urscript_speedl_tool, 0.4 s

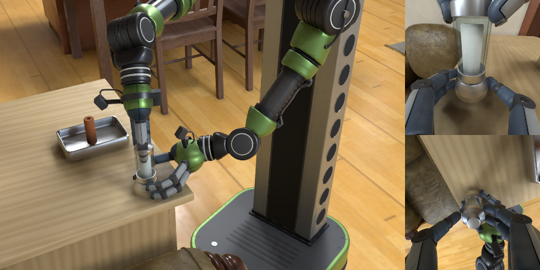R -131 631 872, 0 100 0, -15 0 99, 40, tips 0 -29 145, 12 27 146, -12 28 147. L -129 730 876, -79 23 -56, -57 7 82, 47, tips 0 32 145, 12 -30 146, -12 -35 145. Base. Camera 751, 0 57 82, 100 1 0

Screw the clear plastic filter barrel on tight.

speedl(in_tool([-0.004, 0.001, 0.002, -0.01, 0.00, -2.02]), a=5) # right
rq_move(162) # right
set_thumb([0.000, 0.000, 0.000]) # right
set_index([0.000, 0.003, 0.000]) # right
set_middle([0.000, 0.003, 0.000]) # right
speedl(in_tool([0.000, 0.000, 0.000, 0.00, 0.00, 0.00]), a=5) # left
rq_move(189) # left
set_thumb([0.000, 0.000, 0.000]) # left
set_index([0.000, 0.000, 0.000]) # left
set_middle([0.000, 0.000, 0.000]) # left
set_base([0.000, 0.000, 0.000])
